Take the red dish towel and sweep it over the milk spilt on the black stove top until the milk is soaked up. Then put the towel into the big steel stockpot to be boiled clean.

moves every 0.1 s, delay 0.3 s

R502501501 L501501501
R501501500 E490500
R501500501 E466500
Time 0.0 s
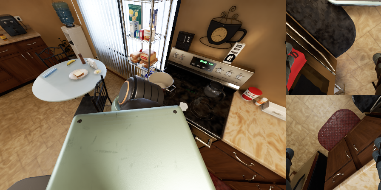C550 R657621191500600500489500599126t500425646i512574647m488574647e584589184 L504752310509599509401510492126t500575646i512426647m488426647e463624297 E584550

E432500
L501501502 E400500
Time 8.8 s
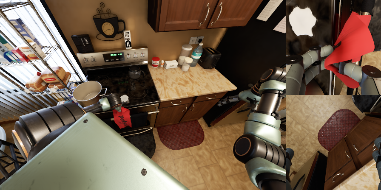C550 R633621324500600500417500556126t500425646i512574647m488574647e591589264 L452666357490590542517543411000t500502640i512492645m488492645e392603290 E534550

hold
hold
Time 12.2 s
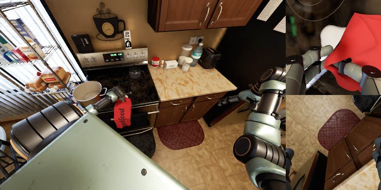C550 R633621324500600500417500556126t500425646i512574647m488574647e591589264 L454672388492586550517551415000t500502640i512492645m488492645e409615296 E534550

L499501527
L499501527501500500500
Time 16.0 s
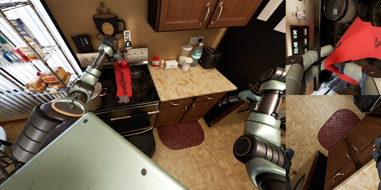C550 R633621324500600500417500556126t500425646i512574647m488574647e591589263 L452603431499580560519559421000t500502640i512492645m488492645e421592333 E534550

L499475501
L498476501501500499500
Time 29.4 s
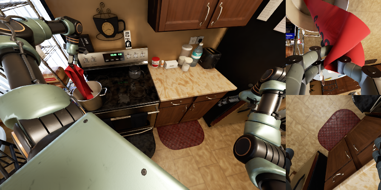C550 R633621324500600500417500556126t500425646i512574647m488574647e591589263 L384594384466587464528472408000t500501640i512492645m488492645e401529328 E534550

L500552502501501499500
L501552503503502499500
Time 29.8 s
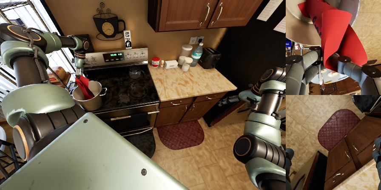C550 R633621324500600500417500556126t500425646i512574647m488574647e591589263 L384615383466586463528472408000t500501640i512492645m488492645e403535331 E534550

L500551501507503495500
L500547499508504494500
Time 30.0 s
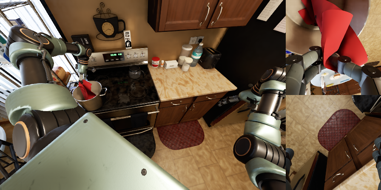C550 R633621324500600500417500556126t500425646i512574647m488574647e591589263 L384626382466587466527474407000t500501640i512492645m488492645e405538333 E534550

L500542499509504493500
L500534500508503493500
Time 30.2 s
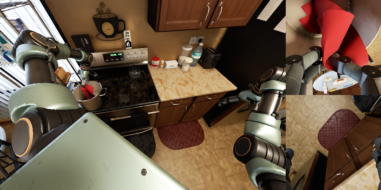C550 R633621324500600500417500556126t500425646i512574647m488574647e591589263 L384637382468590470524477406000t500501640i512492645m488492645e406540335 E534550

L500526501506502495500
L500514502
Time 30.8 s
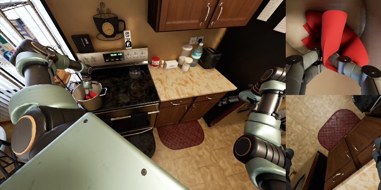C550 R633621324500600500417500556126t500425646i512574647m488574647e591589263 L385655381476596484517488402000t500501640i512492645m488492645e402547333 E534550

hold
L498503503
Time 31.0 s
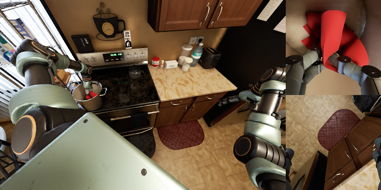C550 R633621324500600500417500556126t500425646i512574647m488574647e591589263 L385655381476596484517488402000t500501640i512492645m488492645e402547333 E534550

L499504503
hold
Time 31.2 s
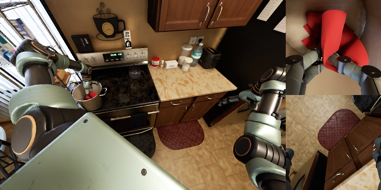C550 R633621324500600500417500556126t500425646i512574647m488574647e591589263 L385655381476596484517488402000t500501640i512492645m488492645e402547333 E534550

hold
L499502504
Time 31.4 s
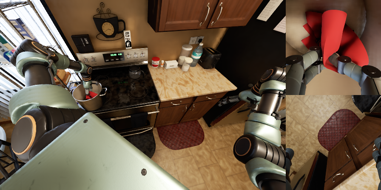C550 R633621324500600500417500556126t500425646i512574647m488574647e591589263 L385655381476596484517488402000t500501640i512492645m488492645e402547333 E534550

hold
hold
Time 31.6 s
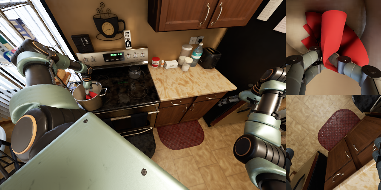C550 R633621324500600500417500556126t500425646i512574647m488574647e591589263 L385655381476596484517488402000t500501640i512492645m488492645e402547333 E534550

hold
hold
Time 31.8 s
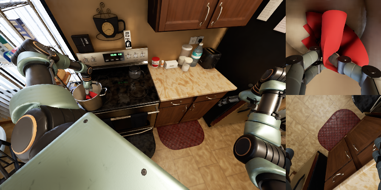C550 R633621324500600500417500556126t500425646i512574647m488574647e591589263 L385655381476596484517488402000t500501640i512492645m488492645e402547333 E534550

L500501503t500489493i500513493m500513493
L500500503t500515504i500490501m500489501
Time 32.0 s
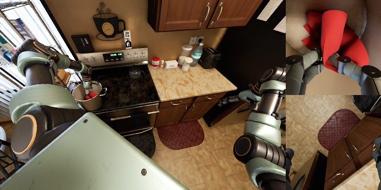C550 R633621324500600500417500556126t500425646i512574647m488574647e591589263 L385655381476596484517488402000t500501640i512492645m488492645e403547333 E534550

L499500502t500537506i500469502m500469502
L499500502t500540506i500467501m500466502
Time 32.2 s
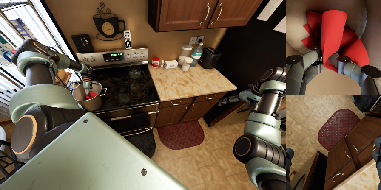C550 R633621324500600500417500556126t500425646i512574647m488574647e591589263 L385655381476596484517488402000t500501640i512492645m488492645e403547333 E534550

L499500503t500532502i500472500m500472501
L500498503i500486499m500487499
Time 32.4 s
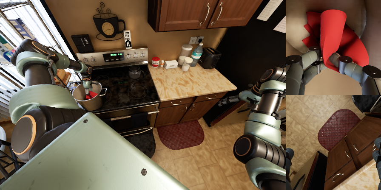C550 R633621324500600500417500556126t500425646i512574647m488574647e591589263 L385654381476596484517488402001t500506641i512488645m488488645e402547333 E534550

L500496503t500506500m500495500
L499490504497500501500t500502500i500498500
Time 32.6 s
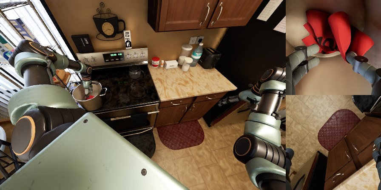C550 R633621324500600500417500556126t500425646i512574647m488574647e591589263 L385654381476596484517488402044t500530646i512469647m488469647e401547332 E534550

L499483505494499503500
L499475507492498505500
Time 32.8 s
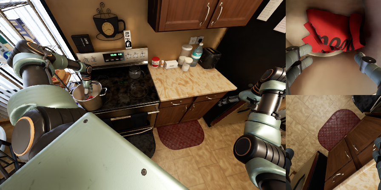C550 R633621324500600500417500556126t500425646i512574647m488574647e591589263 L385653381476596484517488402070t500544646i512457646m488457647e400547331 E534550

L500469507491498506500
L499467507492498505500
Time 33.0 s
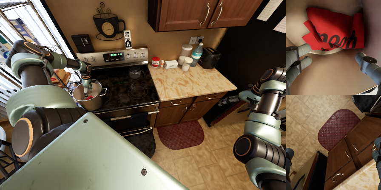C550 R633621324500600500417500556126t500425646i512574647m488574647e591589264 L385650381475595481517485403072t500545646i512456646m488456647e400546331 E534550

L498466506493499504500
L498462504493499503500
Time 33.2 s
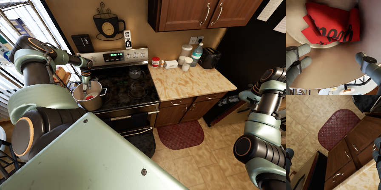C550 R633621324500600500417500556126t500425646i512574647m488574647e591589263 L385643382471593475520480404072t500545646i512456646m488456647e403544333 E534550

L499458504494499503500
L499459503496499502500
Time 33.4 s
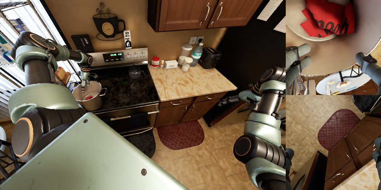C550 R633621324500600500417500556126t500425646i512574647m488574647e591589263 L384635382469590470522476405072t500545646i512456646m488456647e405542334 E534550

L500462503
L500470503498499501500
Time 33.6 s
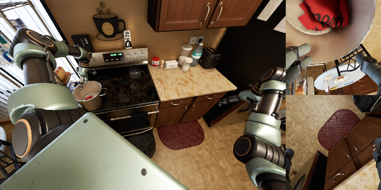C550 R633621324500600500417500556126t500425646i512574647m488574647e591589263 L384627383467588465523472407072t500545646i512456646m488456647e406539334 E534550

L499479503
L499490503
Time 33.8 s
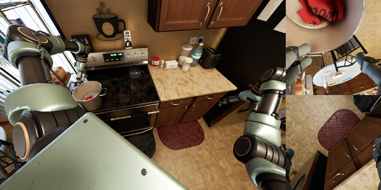C550 R633621324500600500417500556126t500425646i512574647m488574647e591589263 L384617383466587464524470407072t500545646i512456646m488456647e405537333 E534550

L500498503
hold
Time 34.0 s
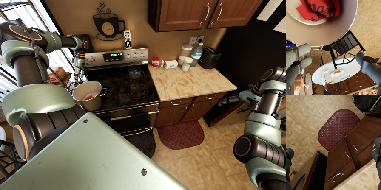C550 R633621324500600500417500556126t500425646i512574647m488574647e591589264 L384611383466586462524470408072t500545646i512456646m488456647e403535332 E534550

hold
hold
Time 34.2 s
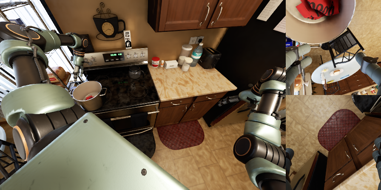C550 R633621324500600500417500556126t500425646i512574647m488574647e591589263 L384609383466586462524469408072t500545646i512456646m488456647e403534331 E534550

hold
L500501504
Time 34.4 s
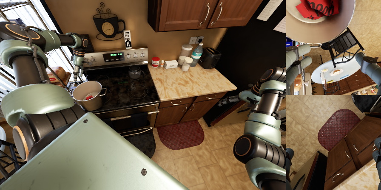C550 R633621324500600500417500556126t500425646i512574647m488574647e591589263 L384609383466586462524469408072t500545646i512456646m488456647e403534331 E534550

hold
L500501503
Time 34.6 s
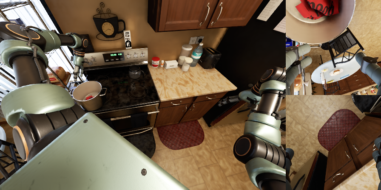C550 R633621324500600500417500556126t500425646i512574647m488574647e591589263 L384609383466586462524469408072t500545646i512456646m488456647e403534331 E534550

hold
hold
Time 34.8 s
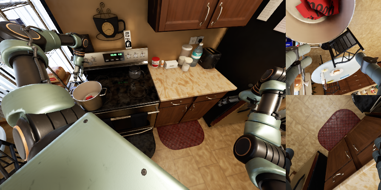C550 R633621324500600500417500556126t500425646i512574647m488574647e591589263 L384609383466586462524469408072t500545646i512456646m488456647e403534331 E534550

hold
hold
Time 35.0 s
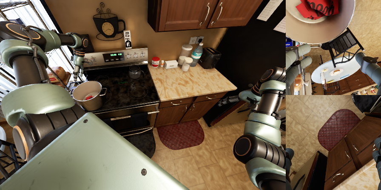C550 R633621324500600500417500556126t500425646i512574647m488574647e591589263 L384609383466586462524469408072t500545646i512456646m488456647e403534331 E534550

hold
hold
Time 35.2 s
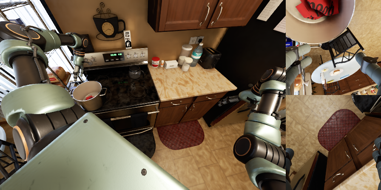C550 R633621324500600500417500556126t500425646i512574647m488574647e591589263 L384609383466586462524469408072t500545646i512456646m488456647e403534331 E534550

hold
hold
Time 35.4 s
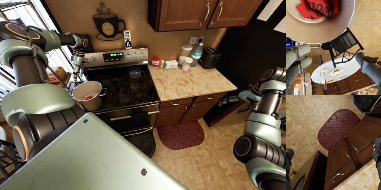C550 R633621324500600500417500556126t500425646i512574647m488574647e591589263 L384609383466586462524469408072t500545646i512456646m488456647e403534331 E534550

hold
hold
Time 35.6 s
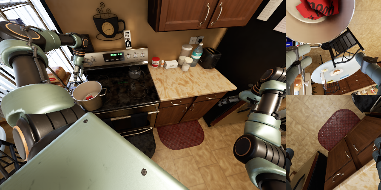C550 R633621324500600500417500556126t500425646i512574647m488574647e591589263 L384609383466586462524469408072t500545646i512456646m488456647e403534331 E534550

hold
hold
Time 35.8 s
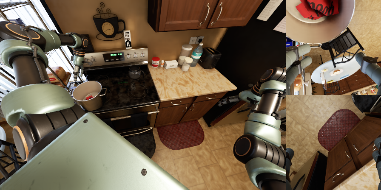C550 R633621324500600500417500556126t500425646i512574647m488574647e591589263 L384609383466586462524469408072t500545646i512456646m488456647e403534331 E534550

hold
hold
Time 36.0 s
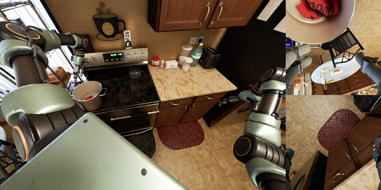C550 R633621324500600500417500556126t500425646i512574647m488574647e591589263 L384609383466586462524469408072t500545646i512456646m488456647e403534331 E534550

hold
hold
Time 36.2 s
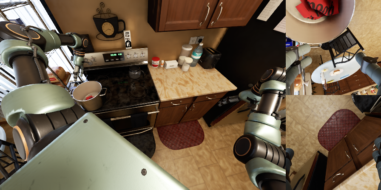C550 R633621324500600500417500556126t500425646i512574647m488574647e591589263 L384609383466586462524469408072t500545646i512456646m488456647e403534331 E534550

done
